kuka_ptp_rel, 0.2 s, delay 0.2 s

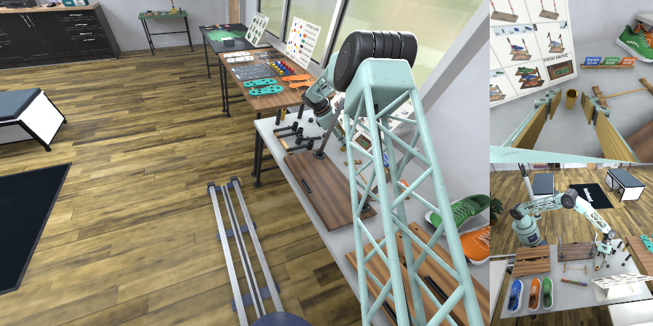R joints -30 64 67 -51 66 -56, 987 276 68, 30 -64 -71, -91 -42 0, 54. Torso joints 23. Base. Head 37 48. Camera 43 258 731, 53 41 -74, 61 -80 0

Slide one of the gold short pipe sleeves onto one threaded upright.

PTP_REL {A1 0.02, A2 0.20, A3 -0.08, A4 -0.05, A5 -0.09, A6 0.09}
